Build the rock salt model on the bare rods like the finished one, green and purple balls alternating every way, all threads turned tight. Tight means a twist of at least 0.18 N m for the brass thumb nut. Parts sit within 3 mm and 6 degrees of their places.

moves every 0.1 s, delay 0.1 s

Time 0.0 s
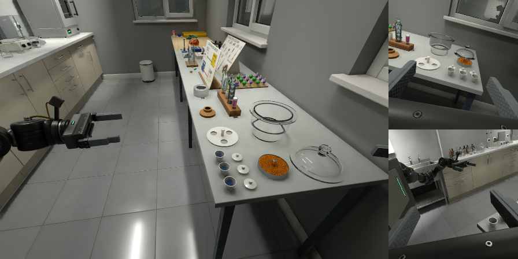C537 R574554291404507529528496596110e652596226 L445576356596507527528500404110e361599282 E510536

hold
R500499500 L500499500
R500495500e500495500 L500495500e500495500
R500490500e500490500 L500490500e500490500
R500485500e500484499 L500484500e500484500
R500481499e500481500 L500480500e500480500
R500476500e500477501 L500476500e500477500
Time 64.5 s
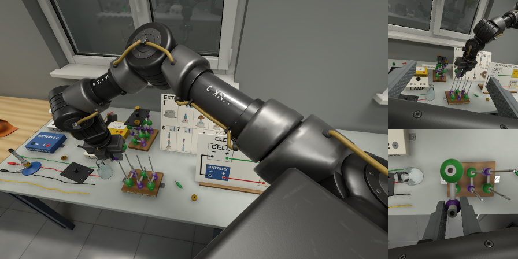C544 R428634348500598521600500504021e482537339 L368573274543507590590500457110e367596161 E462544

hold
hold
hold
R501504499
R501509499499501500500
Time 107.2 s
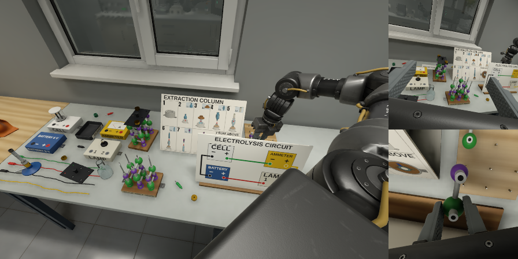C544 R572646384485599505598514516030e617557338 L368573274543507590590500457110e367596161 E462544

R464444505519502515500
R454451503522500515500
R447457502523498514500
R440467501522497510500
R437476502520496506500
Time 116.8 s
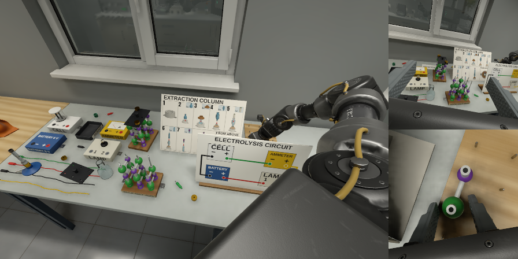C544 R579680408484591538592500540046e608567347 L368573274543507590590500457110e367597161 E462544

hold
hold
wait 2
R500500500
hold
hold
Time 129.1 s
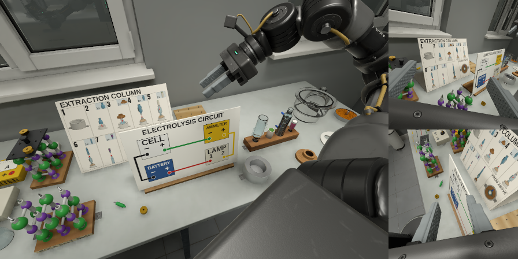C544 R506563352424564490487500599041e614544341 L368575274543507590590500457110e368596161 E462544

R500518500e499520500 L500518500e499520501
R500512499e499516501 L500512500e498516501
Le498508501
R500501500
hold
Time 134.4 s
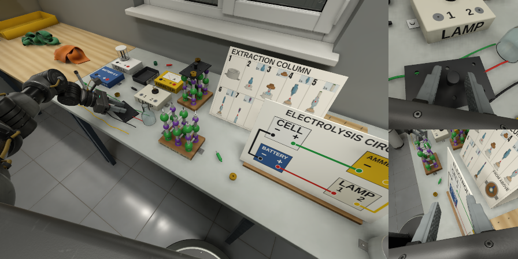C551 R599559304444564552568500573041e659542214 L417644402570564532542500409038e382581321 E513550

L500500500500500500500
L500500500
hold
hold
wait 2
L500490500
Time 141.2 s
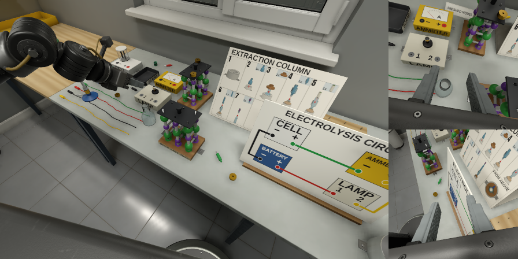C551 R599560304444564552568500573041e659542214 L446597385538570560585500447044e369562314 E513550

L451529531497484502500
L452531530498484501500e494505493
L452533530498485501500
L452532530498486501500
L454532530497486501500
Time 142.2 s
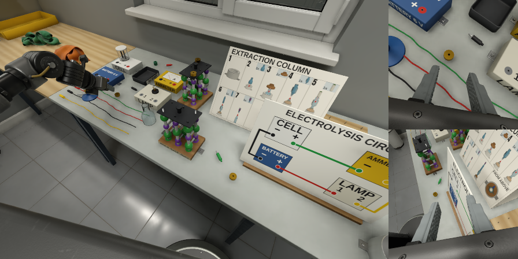C551 R599559304444564552568500573041e659542214 L399628416507577564599500489044e370570314 E513550

L501525521
L502514512
hold
L502501501
hold
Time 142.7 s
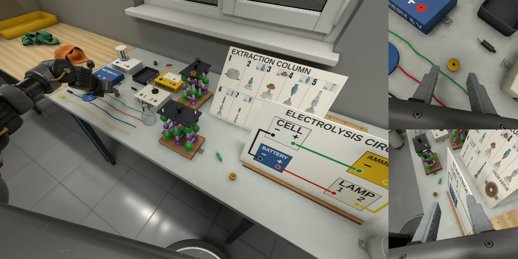C551 R599559304444564552568500573041e659542214 L399637424506577564599500490044e378575320 E513550

hold
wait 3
L501499500
hold
hold
hold
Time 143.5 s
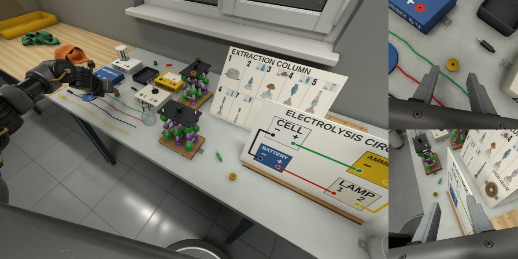C551 R599559304444564552568500573041e659542214 L399637424506577564600500490044e378575320 E513550

L500507505
L501514511
L502519515
L502520516
L502518514
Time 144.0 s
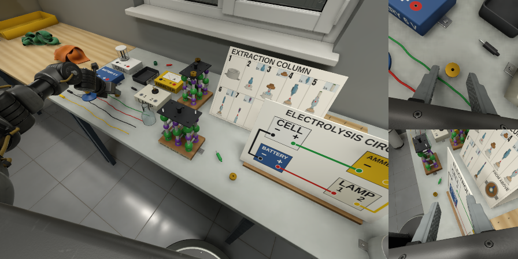C551 R599559304444564552568500573041e659542214 L400643429507577564599500490044e385578324 E513550

L501513510
L501507506
hold
hold
L499499499500499500471
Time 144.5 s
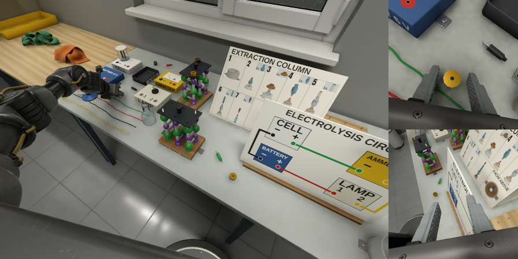C551 R599559304444564552568500573041e659542214 L400647432507577564599500490044e390579327 E513550

L499500500
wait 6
L500501500
hold
hold
L499492492
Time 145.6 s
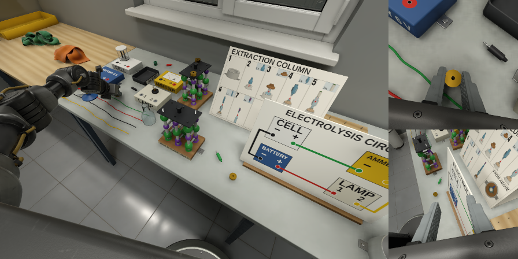C551 R599559304444564552568500573041e659542214 L400647432506577564600500491024e390579327 E513550

L498481483
L497465475
L499453469501500498500
L508449466503501495500
L519451463506501491500
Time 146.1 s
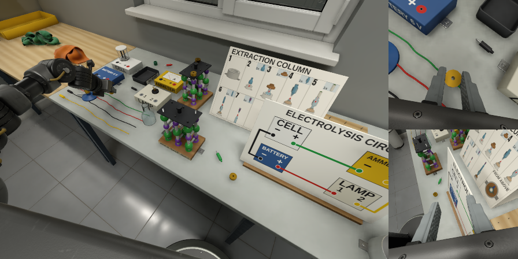C551 R599559304444564552568500573041e659542214 L400630420508575566600498491024e373573316 E513550

L526457460510501488500
L528461457513501487500
L531466453516498489500
L534471452516494491500
L538479458509489495500
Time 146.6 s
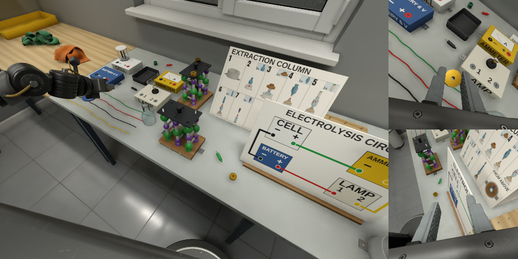C551 R599559304444564552568500573041e659542214 L414612398517556581598483492024e357568297 E513550

L539485466501487498500e512499520
L535488475498487500500e525495539
L525490484497490501500e528491542
L517493490497493501500e528489538
L514495493496494501500e529484537
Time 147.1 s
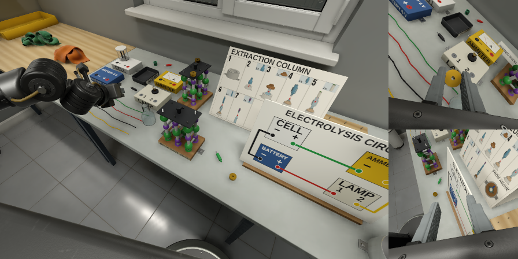C551 R599559304444564552568500573041e659542213 L428606385504556582598481509024e364567307 E513550

L515496493496494501500e531470537
L516496493496495501500e532452534
L514495493496494501500e535438531
L512494493496494501500e539436526
L514492491495493501500e549433524
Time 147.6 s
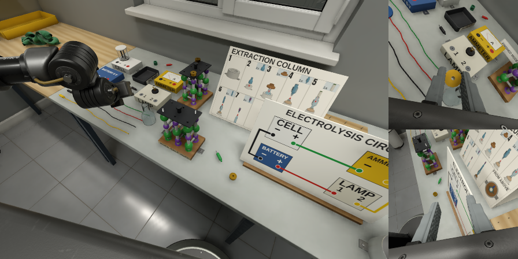C551 R599559304444564552568500573041e659542214 L436605381496561579597483519024e378550323 E513550

L523492485492489501500e572427525
L533487481489485501500e589426521
L541484474490485499500e590431508
L546481467493488496500e584434492
L547482460494494497500e583438480
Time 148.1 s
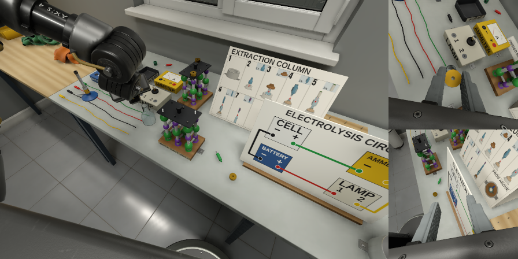C551 R599559304444564552568500573041e658542213 L450599372482571568591485539024e413515333 E513550

L547486456494499503500e586447473
L545492458493502507500e579464473
L541497465493502508500e563481478
L534499473494502507500e545492484
L523501481495501504500e530498490
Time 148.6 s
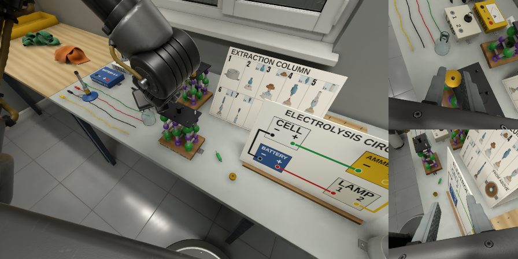C551 R599560304444564552568500573041e658542214 L473593353475576560591497542024e456492320 E513550

L513501488497500502500
L508502493
L505503496
hold
hold
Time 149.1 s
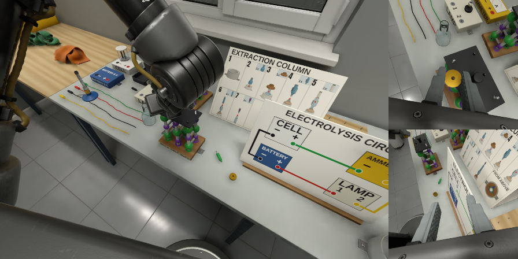C551 R599559304444564552568500573041e659542214 L478594349473577558591500542024e462492319 E513550

hold
hold
L496502508
L492505517
L488508524
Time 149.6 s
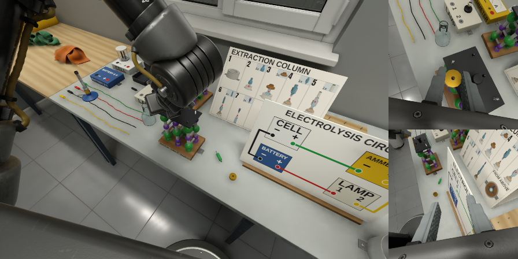C551 R599559304444564552568500573041e659542214 L476595352473577558591500542024e460494321 E513550

L488509523
L491509516
L497508507
L500508501
L501507500
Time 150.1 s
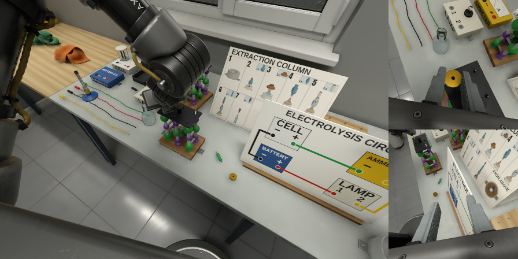C551 R599559304444564552568500573041e659542214 L473599359473577558591500542024e456498325 E513550

L500508500
L499508500
L499508500
L500507500
hold
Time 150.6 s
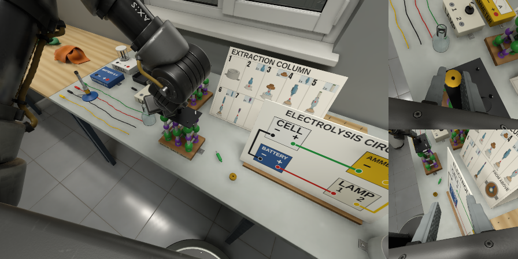C551 R599559304444564552568500573041e659542214 L473603359473577558591500542024e457502327 E513550

L500502500
hold
hold
L500502500500500500512
hold
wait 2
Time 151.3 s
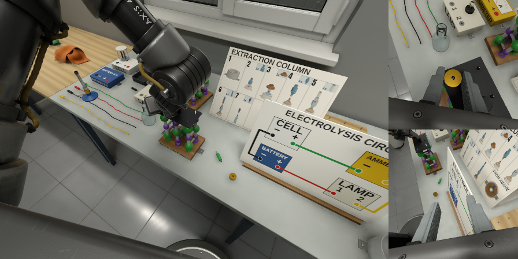C551 R599559304444564552568500573041e659542214 L473604359473577559591500542036e458502328 E513550

L499500500499500500500
L499500499493500497500
L500500499486500494500
L501500499482500492500
L501501499481500491500
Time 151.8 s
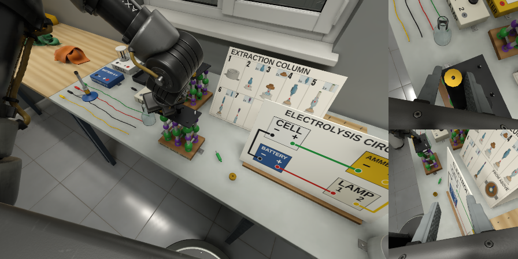C551 R599559304444564552568500573041e659542214 L473604359478586545591501542036e446501329 E513550

L501501498481500491500e452512508
L501501498481500491500
L500502498481500491500
L500502499481500491500
L500501498482500492500
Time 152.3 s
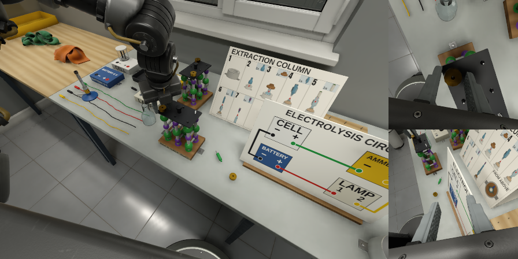C551 R599559304444564552568500573041e659542214 L474605358493599514591501542036e426507332 E513550

L501500498485497492500
L501500499491480495500
L500500500497461498500
L500500500500451500500e496505502
L500500500501449500500
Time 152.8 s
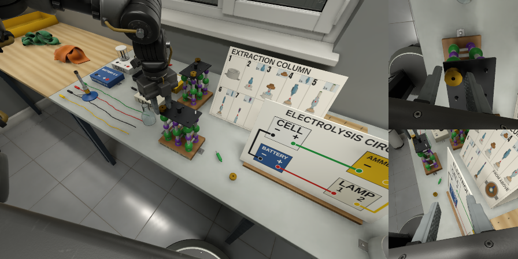C551 R599559304444564552568500573041e659542214 L474605357500600500565500576036e421512334 E513550

L500500499500448500500
L500501500500448500500e498507503
L499501500500448500500e500500500
L500500500500448500500
L500499499500449500500
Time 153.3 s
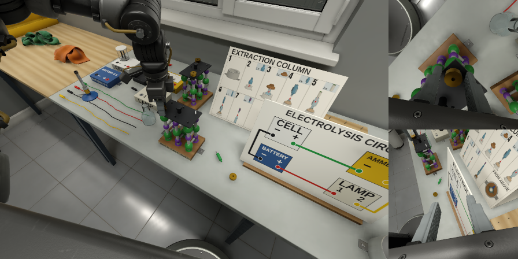C551 R599559304444564552568500573041e659542214 L474605357500600500489500599036e421514334 E513550

L500500500500448500500
L500500501500448500500e498506502
L500500500500452500500
L500500499500468500500
L500500499
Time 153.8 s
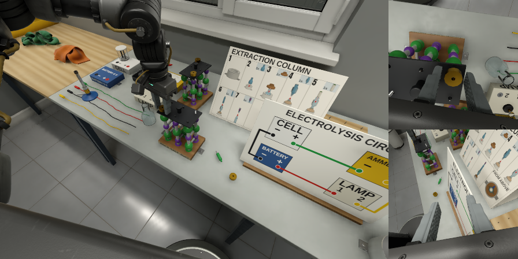C551 R599559304444564552568500573041e659542214 L474605357500600500415500553036e419517336 E513550

hold
L500500500500500500465
hold
hold
hold
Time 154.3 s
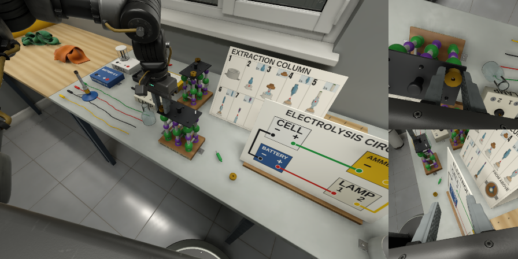C551 R599559304444564552568500573041e659542214 L474605357500600500414500551025e419517336 E513550

hold
hold
L500501500
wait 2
L500501500500523500500
L500501500500545500500e503494498
L499501501500557500500
L499501501500558500500
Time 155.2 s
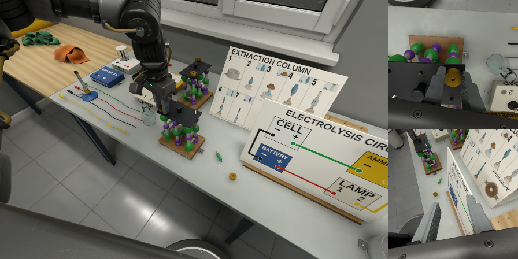C551 R599559304444564552568500573041e659542214 L474605357500600500432500574025e420516335 E513550

L499501501500557500500e504492497
L499501502500558500500
L499501502500558500500
L499501502500557500500e505491497
L499501503500557500500
